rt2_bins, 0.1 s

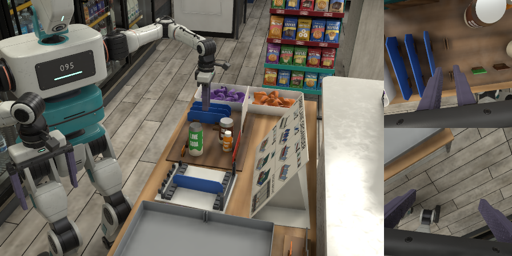R 518 -245 237, 0 0 -100, 0 -100 0, 128. L 258 521 119, 0 0 -100, 60 -80 0, 22. Base. Camera 1419 -470 968, -67 52 -53, 62 78 -1

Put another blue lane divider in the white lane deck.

0 128 128 128 128 128 128 0 120 132 123 128 128 128 212 128 128 128
